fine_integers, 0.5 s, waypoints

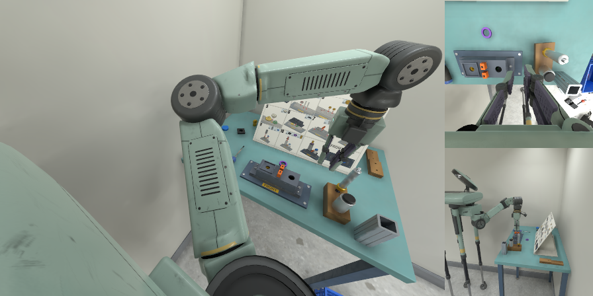R 636 -57 169, -1 0 -100, 1 -100 0, 19. Base. Camera 226 45 486, 62 40 -68, 54 -84 0
63611,-5721,16886,-31367,-177,96,1913,0,0,0

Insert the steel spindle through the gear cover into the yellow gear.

66710,-13688,19256,-31410,-168,19,1912,9,-10,0
